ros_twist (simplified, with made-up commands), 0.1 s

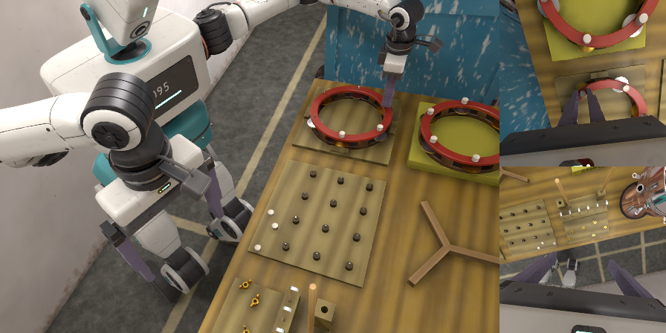R 470 -200 318, 0 0 -100, 0 -100 0, 128. L 421 532 65, 0 0 -100, 37 -93 0, 20. Base. Camera 782 -298 820, -50 41 -76, 72 69 -11

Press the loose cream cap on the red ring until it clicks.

right_twist: {linear: {x: 0.000, y: 0.000, z: 0.000}, angular: {x: 0.00, y: 0.00, z: 0.00}}
right_gripper: {position: 0.128}
left_twist: {linear: {x: -0.001, y: 0.000, z: 0.032}, angular: {x: 0.00, y: 0.00, z: 0.00}}
left_gripper: {position: 0.020}
cmd_vel: {linear: {x: 0.000, y: 0.000}, angular: {z: 0.00}}
